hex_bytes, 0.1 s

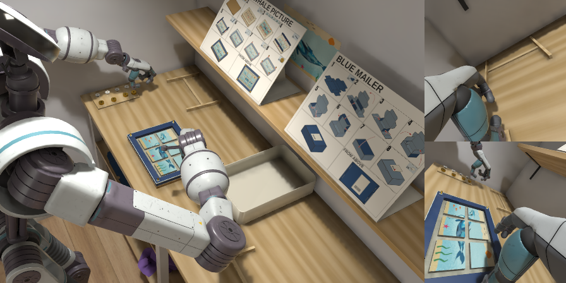R -35 1249 1260, -1 99 16, 0 -16 99, 110, tips 22 -7 153, 34 123 155, 9 123 155. L -264 1278 1744, 4 100 2, -78 5 -62, 17, tips 24 -31 133, 26 -83 135, 9 -54 93. Base. Camera 1342, 4 68 73, 100 -5 0

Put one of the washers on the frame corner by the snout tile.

80080080080080080014780080080080080080080080080072D83D8117E67FF744D98800800800800800800800800800800800800
